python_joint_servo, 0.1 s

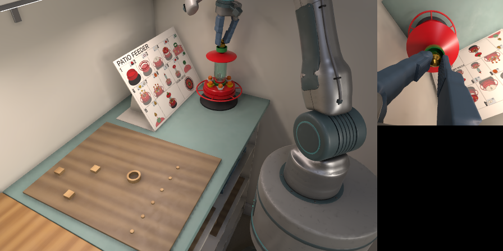R joints 41 25 82 6 73 1, 487 -363 274, 7 8 -99, 68 72 10, 16. Torso joints 180. Base. Camera 64 645 694, 39 -69 -61, -88 -48 -1
arm.servo_j([0.714, 0.444, 1.427, 0.106, 1.270, 0.013])
arm.gripper.move(0.016)
torso.move(0.180)
base.move(0.000, 0.000, 0.000)

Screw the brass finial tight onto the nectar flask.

arm.servo_j([0.712, 0.449, 1.435, 0.111, 1.265, 0.013])
arm.gripper.move(0.026)
